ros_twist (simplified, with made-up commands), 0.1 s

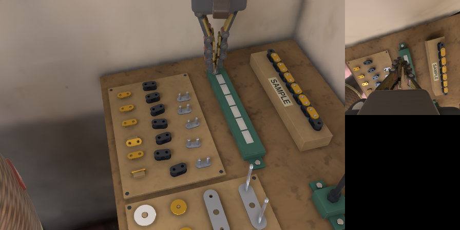R 622 -37 834, 0 0 -100, 78 -63 0, 4. Base. Camera 249 -407 1281, 37 53 -76, 78 -62 -6

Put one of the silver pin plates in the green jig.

twist: {linear: {x: 0.032, y: -0.023, z: -0.026}, angular: {x: -0.01, y: -0.04, z: 0.73}}
gripper: {position: 0.000}
cmd_vel: {linear: {x: 0.000, y: 0.000}, angular: {z: 0.00}}
